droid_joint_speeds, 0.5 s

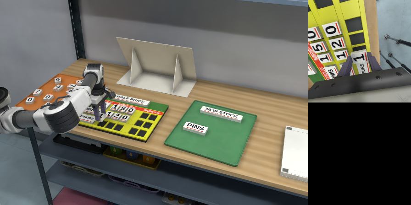R joints 70 109 -85 120 -72 84 108, 647 -55 944, 1 0 -100, -85 -53 -1, 45. Torso joints 592. Base. Camera 103 -1171 1801, 51 67 -55, 79 -61 -1

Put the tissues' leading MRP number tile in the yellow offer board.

[0.01, -0.01, -0.04, 0.00, -0.03, -0.02, 0.03, 0.68, 0.000, 0.000, 0.000, 0.000]
